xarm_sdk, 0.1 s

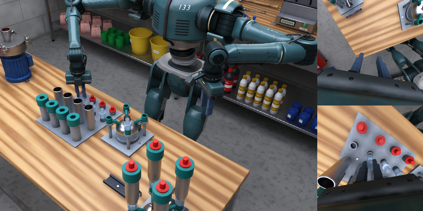R 382 -312 89, 0 0 -100, -69 73 0, 16. L 357 322 306, 0 0 -100, -62 -79 0, 38. Base. Camera 1140 658 949, -65 -45 -61, -59 81 4
right.set_servo_cartesian([382.2, -312.2, 89.3, -179.8, 0.0, -136.6])
right.set_gripper_position(123)
left.set_servo_cartesian([356.8, 322.3, 306.3, -179.9, 0.0, -38.1])
left.set_gripper_position(293)
base.move(0.0, 0.0, 0.0)

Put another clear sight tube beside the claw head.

right.set_servo_cartesian([380.1, -294.0, 133.3, -179.8, -0.1, -136.6])
right.set_gripper_position(1)
left.set_servo_cartesian([356.7, 322.4, 306.3, -179.9, 0.0, -38.1])
